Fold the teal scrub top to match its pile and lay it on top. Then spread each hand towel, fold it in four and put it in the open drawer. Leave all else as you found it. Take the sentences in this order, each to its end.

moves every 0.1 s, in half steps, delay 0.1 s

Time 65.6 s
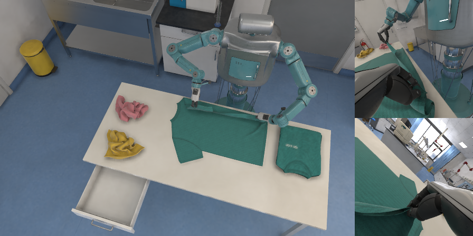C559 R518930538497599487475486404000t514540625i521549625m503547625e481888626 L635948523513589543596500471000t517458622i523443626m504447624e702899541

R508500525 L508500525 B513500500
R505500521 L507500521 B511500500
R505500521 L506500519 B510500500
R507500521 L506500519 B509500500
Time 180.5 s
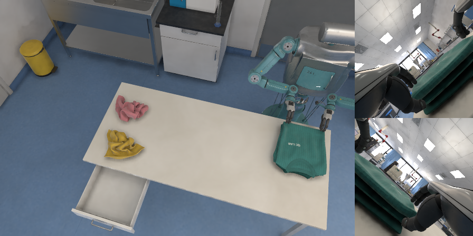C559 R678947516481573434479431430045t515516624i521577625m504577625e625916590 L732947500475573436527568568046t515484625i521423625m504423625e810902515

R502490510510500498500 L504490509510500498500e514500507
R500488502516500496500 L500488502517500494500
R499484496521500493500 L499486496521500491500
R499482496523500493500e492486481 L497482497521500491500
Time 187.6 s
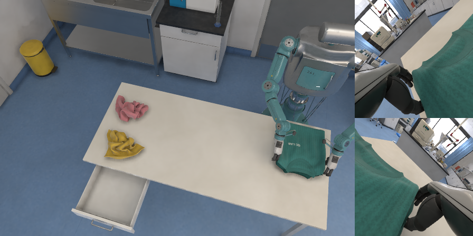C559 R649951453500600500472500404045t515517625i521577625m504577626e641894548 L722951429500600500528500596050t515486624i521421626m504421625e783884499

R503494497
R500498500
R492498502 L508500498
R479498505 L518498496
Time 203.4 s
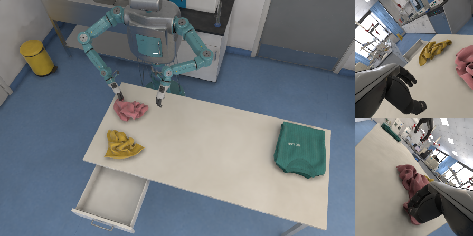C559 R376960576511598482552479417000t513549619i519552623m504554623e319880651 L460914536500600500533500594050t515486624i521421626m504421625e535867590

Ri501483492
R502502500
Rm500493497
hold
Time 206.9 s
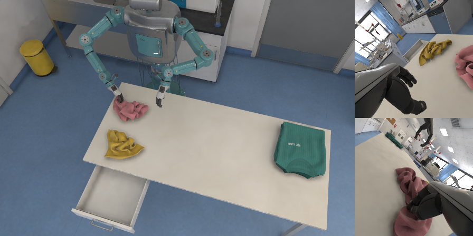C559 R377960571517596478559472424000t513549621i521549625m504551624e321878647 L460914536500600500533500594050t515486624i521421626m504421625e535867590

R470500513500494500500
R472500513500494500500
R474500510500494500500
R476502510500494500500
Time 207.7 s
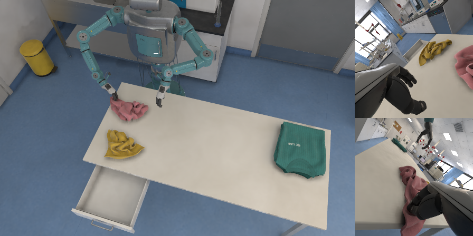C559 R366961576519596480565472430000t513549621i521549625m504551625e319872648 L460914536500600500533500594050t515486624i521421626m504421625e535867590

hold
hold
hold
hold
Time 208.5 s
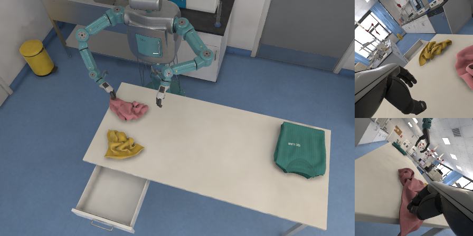C559 R364956577523594476566467433000t513546621i521554625m503557624e316871651 L460914536500600500533500594050t515486624i521421626m504421625e535867590

R489484507489496488500t503470504i501526501m500520501
R484490510484496483500t501479501i499517500m501515500
R475494518483498481500t500489499
R468494522483498481500
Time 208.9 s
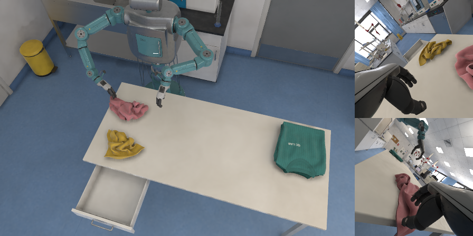C559 R361953579533589468563454438052t516514625i521581626m504580626e314874657 L460914536500600500533500594050t515486624i521421626m504421625e535867590

R464496523481496482500
R465498525481496482500t500499500
R467500524483496481500
R469502524483496481500
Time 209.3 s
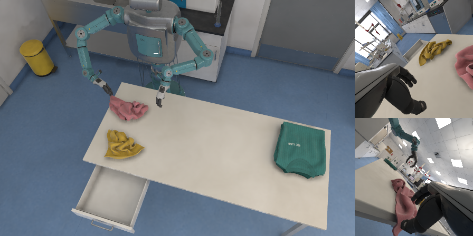C559 R354952583546579458558438447055t515511624i521581626m504582626e313880663 L460914536500600500533500594050t515486624i521421626m504421625e535867590

R472506523484498483500
R476508522484498483500
R478514519486498483500
R478520519486498485500
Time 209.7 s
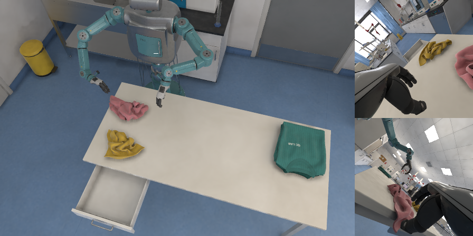C559 R349953588556567451550426456055t515511624i521581626m504582626e315887665 L460914536500600500533500594050t515486624i521421626m504421625e535867590

R480526519486498485500
R482530519486498485500
R484530518488498484500
R483530516489498486500
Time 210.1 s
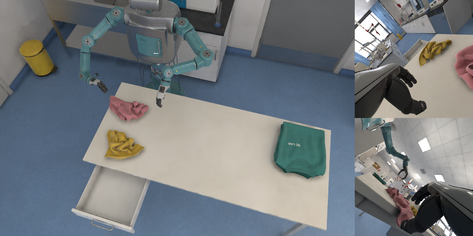C559 R345959592563555446542416464055t515511624i521581626m504582626e323899662 L460914536500600500533500594050t515486624i521421626m504421625e535867590

R491522514491498490500
hold
R500502500
hold
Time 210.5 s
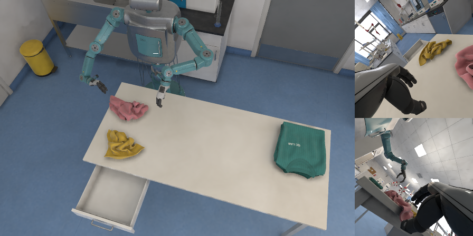C559 R344961593566550444538413468055t515511624i521581626m504582626e332907659 L460914536500600500533500594050t515486624i521421626m504421625e535867590

R500502500
hold
R501502498500502500500t500498500i500503500m500503500
R511508485500508502500t500494500i500507500m500507500
R520514473503516503500
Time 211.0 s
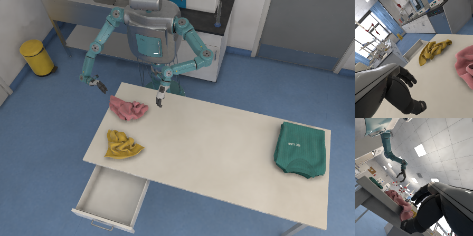C559 R344962593566550443538413467058t515511624i521583626m504583626e331907659 L460914536500600500533500594050t515486624i521421626m504421625e535867590

R527516467503520503500
R527514467503522503500
R528510469503522503500
R528506469503520503500
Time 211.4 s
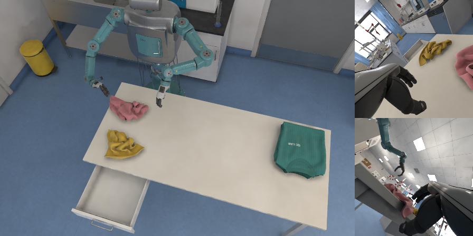C559 R349965587557552437535415461067t515506624i521588626m504588626e328905661 L460914536500600500533500594050t515486624i521421626m504421625e535867590

R530504469502512501500
R531502466500506500500
R531500464500504500500
R529500467500504500500e515502478
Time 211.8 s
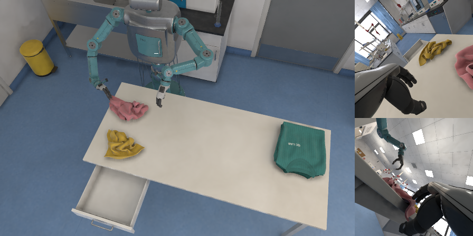C559 R356966579550554432532416457068t515506624i521588626m504589626e329905661 L460914536500600500533500594050t515486624i521421626m504421625e535867590

R525498474498504499500e514502480
R516498482
R508494492
R501486498
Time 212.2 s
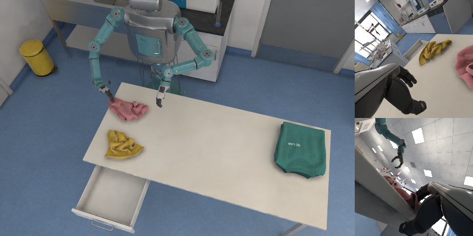C559 R360965574549553430530415457068t515506624i521588626m504589626e331905658 L460914535500600500533500594050t515486624i521421626m504421625e535867590

R500480500
R500476500
R500482500
hold
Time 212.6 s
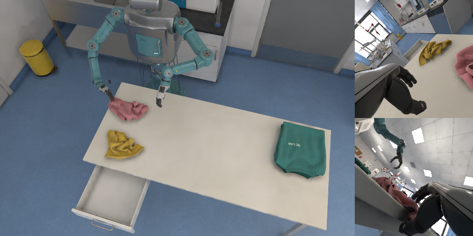C559 R360961573548553430530415457068t515506624i521588626m504589626e327902660 L460914536500600500533500594050t515486624i521421626m504421625e535867590

hold
hold
R497498503498498499500t500506500i500496500m500494500
R494494508497496497500t500512500i500490500m500489500
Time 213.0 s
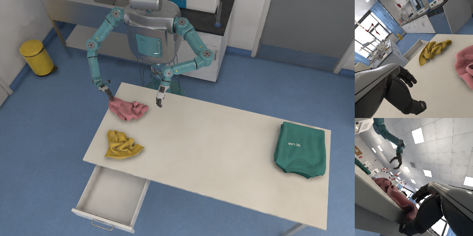C559 R360961573549553430530415457067t515506624i521588626m504588626e327902660 L460914536500600500533500594050t515486624i521421626m504421625e535867590

R492494508497496497500t500512500i500489500m500488500
R492494508497496497500t500511500i500489500m500489500
R492494508495496497500t500503500i500495500m500494500
R492494508496496499500t500502500i500496500
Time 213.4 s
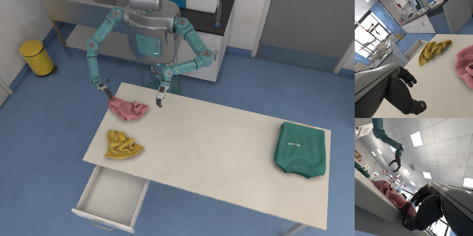C559 R358959575552549431530413461040t515519625i521575626m504574626e327902660 L460914536500600500533500594050t515486624i521421626m504421625e535867590

R494494508495494497500i500497499m500498499
R492494508497494497500t500507499i500493499m500496499
R493496506497496497500t500501500i500498500m500499500
R491494506497496497500t500501500i500501500m500501500
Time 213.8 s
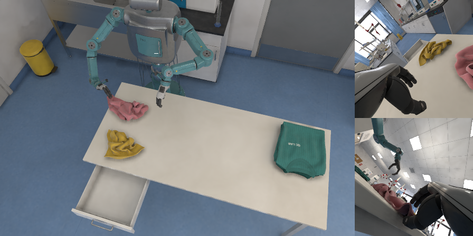C559 R357958577556547431529412464033t515522624i521570625m504571625e327902659 L460914535500600500533500594050t515486624i521421626m504421625e535867590

R494494508495494497500
R494494508t500499500
R497498503498498499500
hold
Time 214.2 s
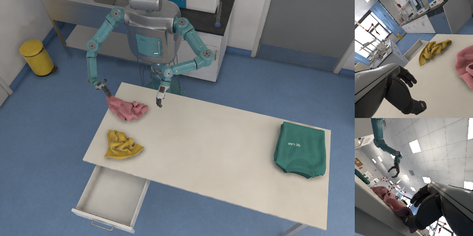C559 R355956578558544432529410467036t515521624i521572625m504572625e328903659 L460914536500600500533500594050t515486624i521421626m504421625e535867590

R500500500
hold
hold
R496500493511500495500t500505500i500496500m500495500
R495500487523500493500
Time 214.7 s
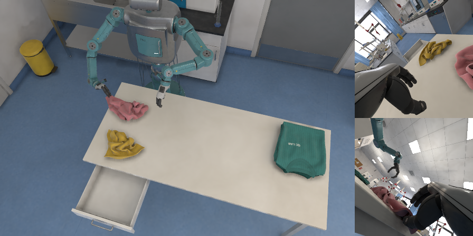C559 R355957578559544432528410466036t515521624i521572625m504572625e328903659 L460914536500600500533500594050t515486624i521421626m504421625e535867590

R492502483527500492500t500505500i500496500
R493502485527500494500t500504500i500496500m500495500
R493504487529500493500t500504500i500496500
R493504487527500492500t500504500i500496500m500495500
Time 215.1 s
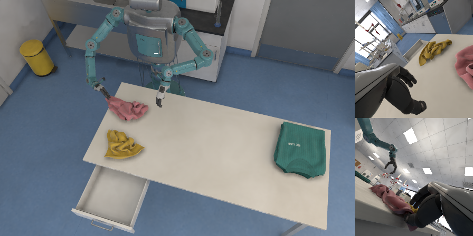C559 R354957575562554443523418447022t515528624i521566625m504565625e326899657 L460914536500600500533500594050t515486624i521421626m504421625e535867590

R494506493t500504500i500496500m500495500
R498504499506500499500t500504500i500496500m500495500
R499506504t500504500i500496500m500495500
R499506504t500504500i500496500m500495500
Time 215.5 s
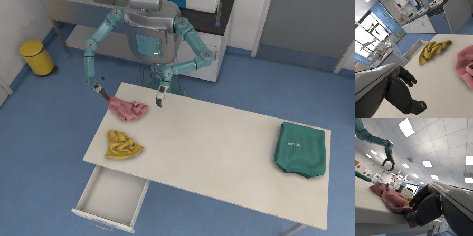C559 R353958575563557447521422441014t516532624i521562625m504560625e326898656 L460914535500600500533500594050t515486624i521421626m504421625e535867590

R499506504t499504500i500496500m500495500
R499504502t499504500i500496500m500495500
R499502502t500505500i500496500m500495500
R499502502t500505500i500495500m500495500
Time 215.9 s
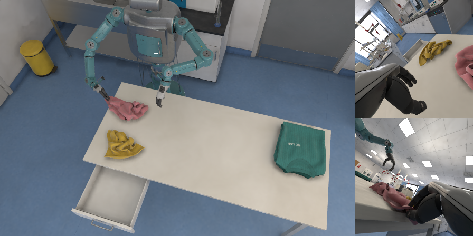C559 R353960575563557447521422441003t515537625i521556625m504553625e326899657 L460914536500600500533500594050t515486624i521421626m504421625e535867590

Rt500505500i500495500m500495500
Rt500506500i500494500m500494500
Ri500494499
Rt500505498i500494498m500497498
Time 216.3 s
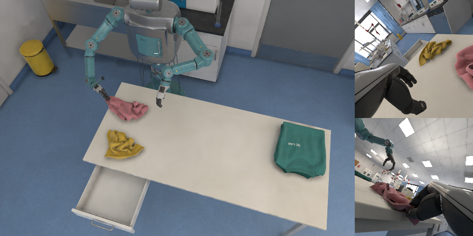C559 R353960576563557447521422441000t515537626i521553626m504551627e326899657 L460914536500600500533500594050t515486624i521421626m504421625e535867590

Rt501519493i499488495m501492495
Rt503532486i498481491m501488493
Rt504541479i497475487m502485491
Rt504540480
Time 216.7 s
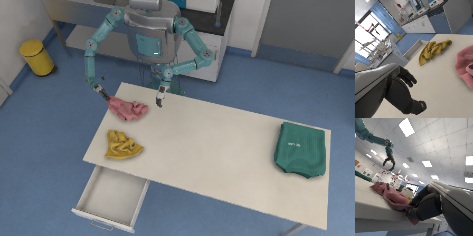C559 R353960576563557447521422441000t516539625i522552626m502548626e326899657 L460914536500600500533500594050t515486624i521421626m504421625e535867590

Rm503488493
hold
hold
Rm501487492
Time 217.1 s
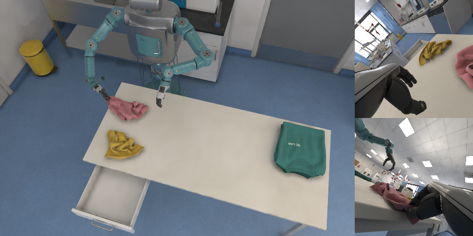C559 R353960576563557447521422441000t517540625i522552626m504548626e326899657 L460914536500600500533500594050t515486624i521421626m504421625e535867590

hold
Re499506506
hold
R500502502e502512516
R502498500e500514518
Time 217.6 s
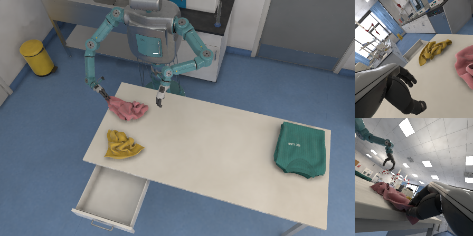C559 R353960576563557447521422441000t517540625i522552626m504548626e326901658 L460914535500600500533500594050t515486624i521421626m504421625e535867590

R502488500499500502500e491500523
R504472499499502506500e475482524
R508464498499502506500e469472526
R510462498497502507500
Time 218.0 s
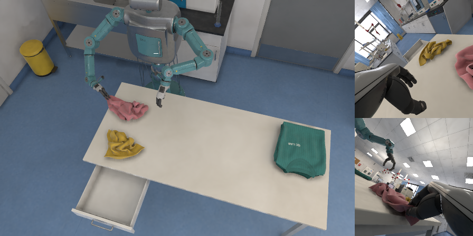C559 R354955575561559446523422441000t517540625i522552626m504548626e322898663 L460914536500600500533500594050t515486624i521421626m504421625e535867590

R509464496497502507500
R509462496499502506500
R509460496499502506500
R511458495498502509500
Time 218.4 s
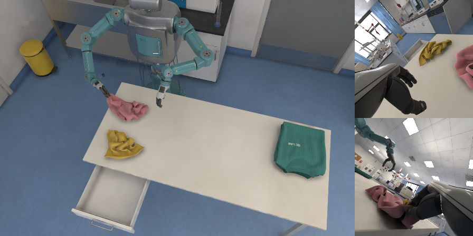C559 R355948575557561445526423442000t517540625i522552626m504548626e318894667 L460914536500600500533500594050t515486624i521421626m504421625e535867590

R513458495497504507500
R515456494497506505500
R517454494497506503500
R519452492497508503500
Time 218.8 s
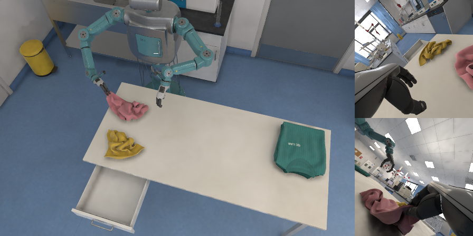C559 R359938573552562442527423442000t517540625i522552626m504548626e314889672 L460914536500600500533500594050t515486624i521421626m504421625e535867590

R520452489497508503500
R524450488497508503500
R524448490497508505500
R526448490497508505500
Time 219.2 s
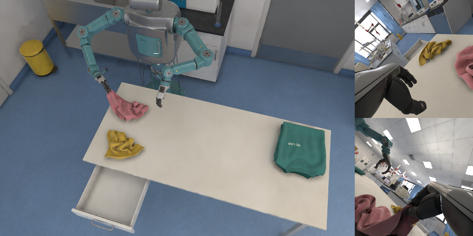C559 R363928571546563437526423442000t517540625i522552626m504549626e313888675 L460914535500600500533500594050t515486624i521421626m504421625e535867590

R526448488497508503500
R528446487497508503500
R528444487497508503500
R528444487495508505500
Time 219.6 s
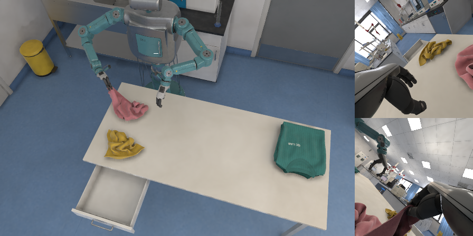C559 R369916568541562434525422442000t517540625i522552626m504549626e314891677 L460914536500600500533500594050t515486624i521421626m504421625e535867590

R524444488495508505500
R522444489497508503500
R520444489497508503500
R519444492497510505500
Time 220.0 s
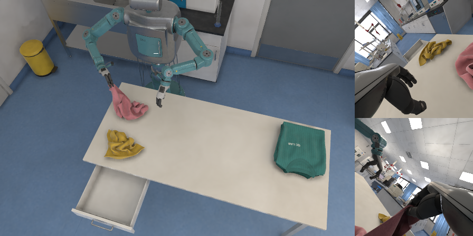C559 R373904565535562430524422443000t517540625i522552626m504549626e320901677 L460914536500600500533500594050t515486624i521421626m504421625e535867590

R517444492497510505500
R513444493497508503500
R511444493494508501500
R509444496494508501500m501486492
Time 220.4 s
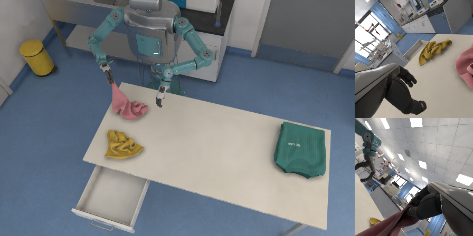C559 R376893564529561426522421443000t517540625i522552626m504549626e326908673 L460914536500600500533500594050t515486624i521421626m504421625e535867590

R509444496496508499500
R509442496496508499500
R509444496496506499500
R509444496496506499500
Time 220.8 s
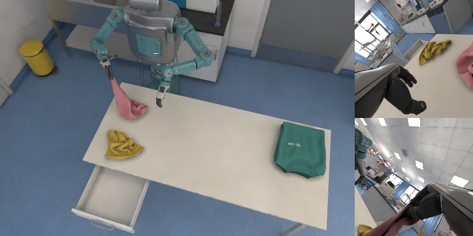C559 R378881563525559423519419445000t516540625i522552626m504549626e330909667 L460914536500600500533500594050t515486624i521421626m504421625e535867590

R509442496496508499500
R509442496496508499500
R507442496496506499500
R507442496496506499500
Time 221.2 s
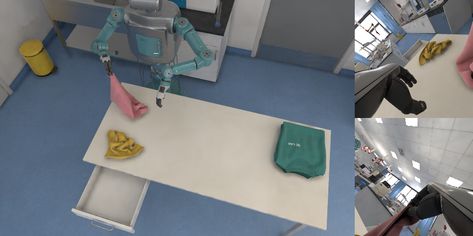C559 R379869562522556420516417446000t516540625i522552626m504549626e333908659 L460914535500600500533500594050t515486624i521421626m504421625e535867590

R507442496496508499500
R507442496496508499500
R507442496496508499500
R505440497496506499500
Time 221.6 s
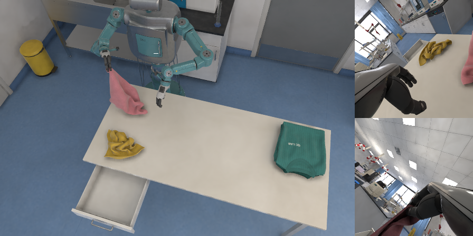C559 R381856561518554417512416448000t516540625i522552626m504549626e336905650 L460914536500600500533500594050t515486624i521421626m504421625e535867590

R506440499496506499500
R506440499496508499500
R506440499496508499500
R505440497498508499500
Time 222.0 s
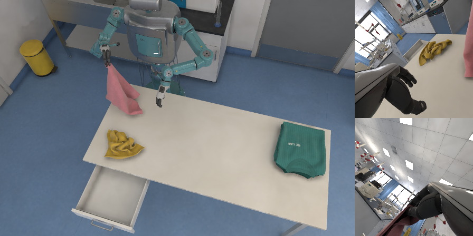C559 R381845560514551415509414449000t516540625i522552626m504549626e338900643 L460914536500600500533500594050t515486624i521421626m504421625e535867590

R503440497498508499500
R504438499496506499500
R504438501496506499500
R502438500496508499500
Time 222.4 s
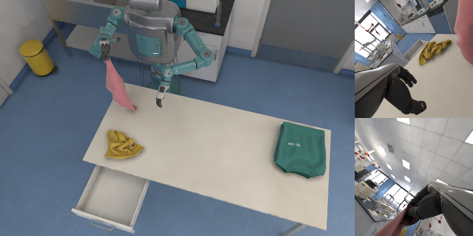C559 R382831560510549413506413451000t516540625i522552626m504549626e341889633 L460914536500600500533500594050t515486624i521421626m504421625e535867590

R502438500496508499500
R502442500496508499500
R502464500
R500486500498502500500
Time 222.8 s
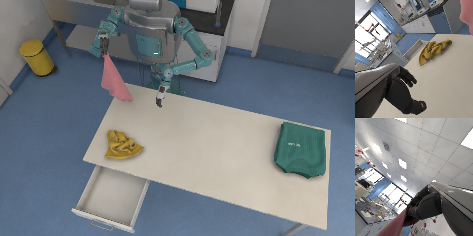C559 R383820559506547412503412453000t516540625i522552626m504549626e344881627 L460914536500600500533500594050t515486624i521421626m504421625e535867590

hold
hold
hold
hold
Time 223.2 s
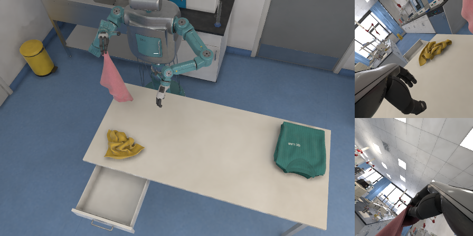C559 R382819559506547412503412453000t516540625i522552626m504549626e343881627 L460914536500600500533500594050t515486624i521421626m504421625e535867590

hold
hold
hold
hold
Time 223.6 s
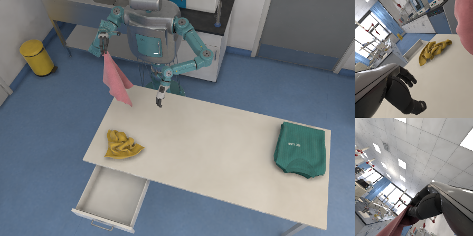C559 R382819559506547412503411454000t516540625i522552626m504549626e343881627 L460914536500600500533500594050t515486624i521421626m504421625e535867590

hold
hold
hold
hold
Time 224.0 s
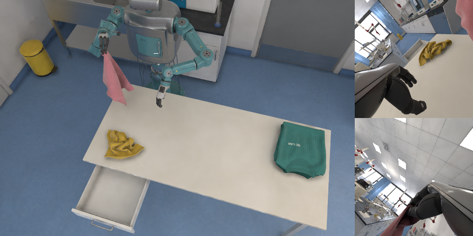C559 R382819559506547412503412454000t516540625i522552626m504549626e343881627 L460914536500600500533500594050t515486624i521421626m504421625e535867590

hold
hold
hold
hold
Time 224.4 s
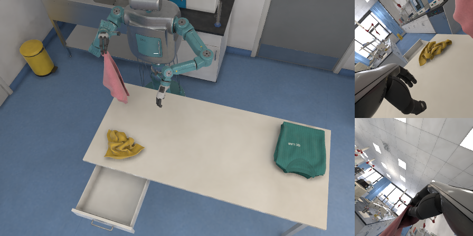C559 R382819559506547412503412454000t516540625i522552626m504549626e343881627 L460914536500600500533500594050t515486624i521421626m504421625e535867590

hold
hold
hold
hold
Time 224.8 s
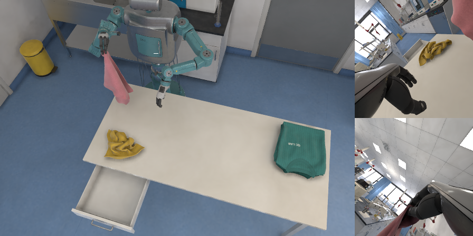C559 R382819559506547412503411454000t516540625i522552626m504549626e343881627 L460914536500600500533500594050t515486624i521421626m504421625e535867590

hold
hold
hold
hold
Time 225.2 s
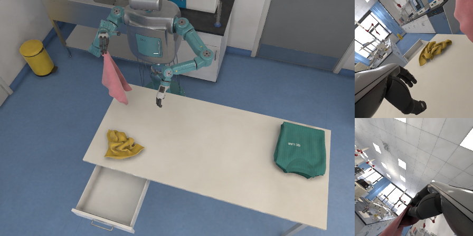C559 R382819559506547412503411454000t516540625i522552626m504549626e343881627 L460914536500600500533500594050t515486624i521421626m504421625e535867590

hold
hold
hold
hold
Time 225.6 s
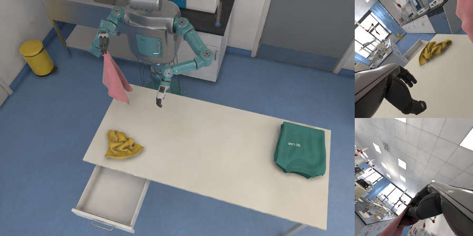C559 R382819559506547412503412454000t516540625i522552626m504549626e343881627 L460914536500600500533500594050t515486624i521421626m504421625e535867590

hold
hold
hold
hold
